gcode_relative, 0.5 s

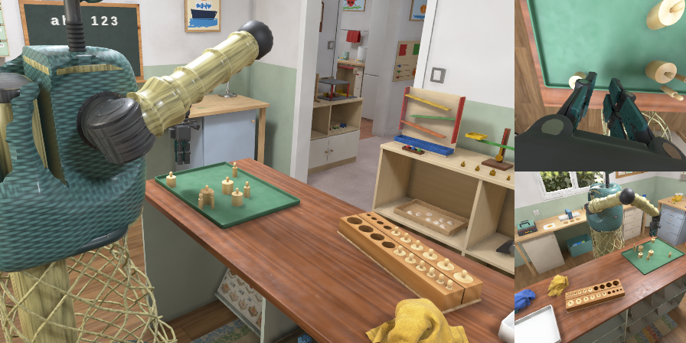R 478 290 144, 0 -1 -100, -21 -98 1, 24. Base. Camera -284 -1191 727, 57 74 -36, 80 -60 3

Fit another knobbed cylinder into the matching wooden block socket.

G91 G1 X-22.4 Y50.6 Z-30.0
